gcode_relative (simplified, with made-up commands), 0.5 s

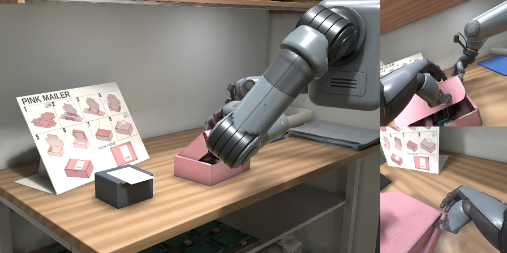R 518 -187 874, -30 60 -74, 93 3 -36, 31, tips 17 23 124, 26 71 124, 6 70 124, -15 71 121. L 415 -107 953, 33 -43 -84, -89 16 -43, 42, tips 17 -22 124, 26 -74 124, 6 -86 125, -16 -89 121. Base. Camera -160 1202 1292, 48 -85 -23, -87 -49 1

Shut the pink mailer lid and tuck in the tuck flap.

T1 G91 G1 X0.0 Y0.0 Z0.0 A0.0 B0.0 C0.0 S16.1
T2 G91 G1 X-7.1 Y1.4 Z-17.7 A-3.9 B-15.3 C-0.3 S22.8
T2 M100 (thumb) 0.0 -5.0 -1.1
T2 M100 (index) -0.1 3.7 -0.6
T2 M100 (middle) 0.0 3.3 0.1
T2 M100 (ring) 0.1 0.9 0.0
